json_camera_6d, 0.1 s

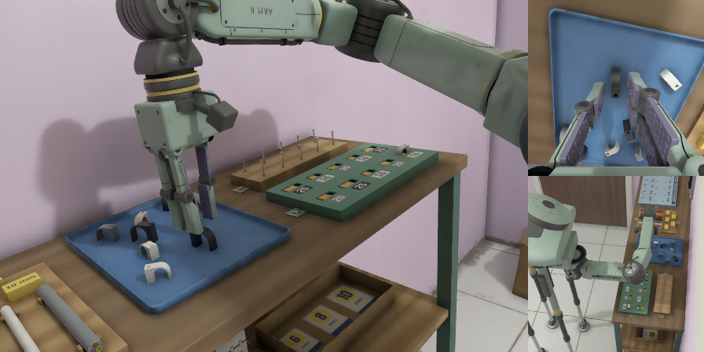R -85 45 542, 13 94 33, -60 34 -73, 28. Base. Camera 268, -13 -93 -33
{"arm": {"position": [-0.085, 0.045, 0.542], "rotation": [0.791, 0.105, -0.603, -0.599, 0.337, -0.727], "gripper": 0.028}, "base": [0.000, 0.000, 0.000]}

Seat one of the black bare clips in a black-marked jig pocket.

{"arm": {"position": [-0.083, 0.059, 0.546], "rotation": [0.797, 0.105, -0.595, -0.591, 0.345, -0.730], "gripper": 0.028}, "base": [0.000, 0.000, 0.000]}
